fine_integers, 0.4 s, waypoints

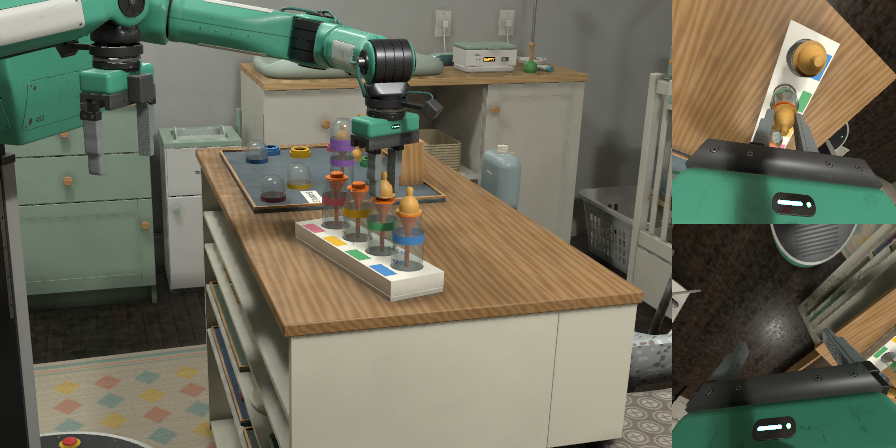R 421 -272 1096, 0 0 -100, 0 100 0, 110. L 683 94 988, 0 0 -100, -51 -86 0, 29. Base. Camera 1116 -1316 1385, -33 90 -30, 94 35 1
42113,-27199,109647,-2,-31391,-25,11000,68294,9441,98849,-30296,8256,23,2915,0,0,0

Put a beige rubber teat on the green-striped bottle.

42103,-27206,109660,-3,-31403,-12,11000,68293,9409,98241,-30268,8243,17,2912,-1,-1,-3
